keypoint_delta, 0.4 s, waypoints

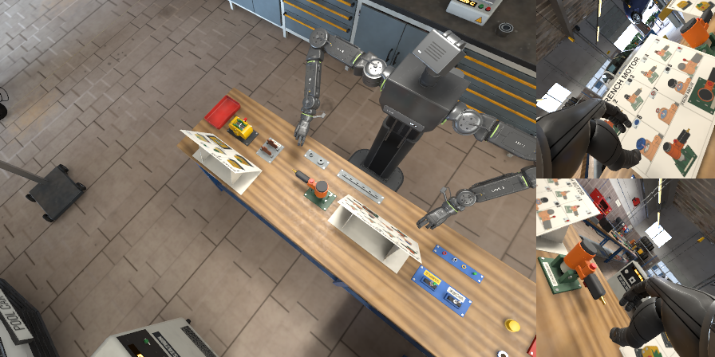R 22 1333 710, -22 94 -26, -28 -32 -90, 34, tips 13 16 104, 20 62 106, 6 63 106, -8 34 56, -18 32 50. L 546 1331 261, -22 94 -26, 85 31 42, 34, tips 12 -16 104, 20 -62 106, 6 -62 105, -9 -34 55, -18 -33 50. Base. Camera 1548, -11 93 35, 99 12 0

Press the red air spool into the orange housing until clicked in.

done
